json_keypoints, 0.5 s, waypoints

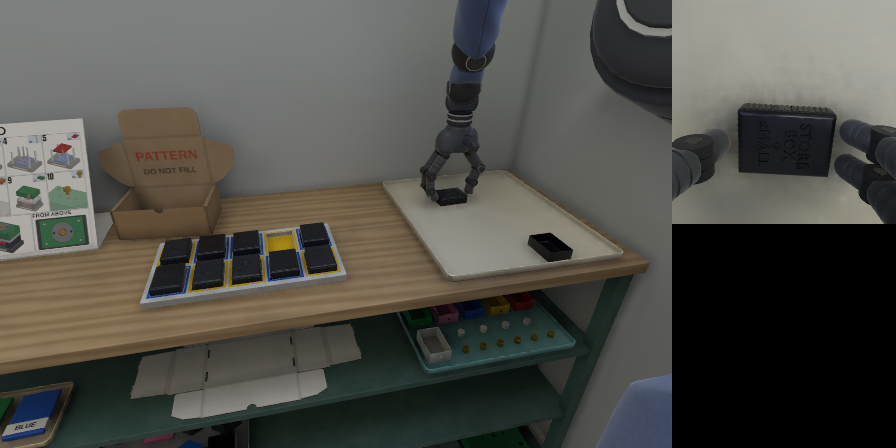R -185 -965 37, 0 0 -100, 100 -1 0, 84, tips 0 -54 176, 15 53 178, -15 53 178. Base. Camera 337 -80 498, -20 -85 -49, -97 24 -2
{"arm": {"points": [-184.9, -964.7, 157.5, -237.5, -964.6, 37.6, -133.3, -966.1, 37.3], "thumb": [0.0, -54.0, 176.4], "index": [15.2, 52.8, 177.8], "middle": [-15.2, 52.7, 177.8]}, "base": [0.0, 0.0, 0.000]}

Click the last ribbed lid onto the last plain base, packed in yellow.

{"arm": {"points": [-184.6, -964.2, 154.2, -237.0, -964.3, 34.5, -133.4, -965.8, 33.9], "thumb": [0.0, -52.2, 176.4], "index": [15.2, 51.0, 177.8], "middle": [-15.2, 50.9, 177.8]}, "base": [-0.1, 0.1, 0.000]}
